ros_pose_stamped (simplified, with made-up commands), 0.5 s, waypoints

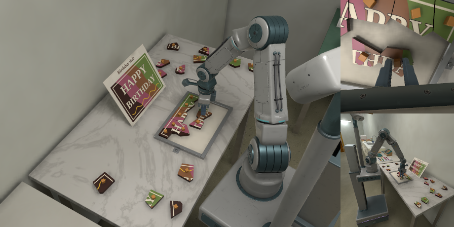R 432 -188 38, 0 0 -100, 48 -88 0, 19. Base. Camera -106 705 1124, 43 -53 -73, -78 -63 0
pose: {position: {x: 0.4322, y: -0.1879, z: 0.0376}, orientation: {x: -0.969, y: -0.249, z: -0.002, w: 0.001}}
gripper: {position: 0.0193}
base: {forward: 0.0000, left: 0.0000, turn_left: 0.000}

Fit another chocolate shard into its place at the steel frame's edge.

pose: {position: {x: 0.4111, y: -0.0907, z: 0.0780}, orientation: {x: -0.985, y: -0.170, z: -0.003, w: 0.000}}
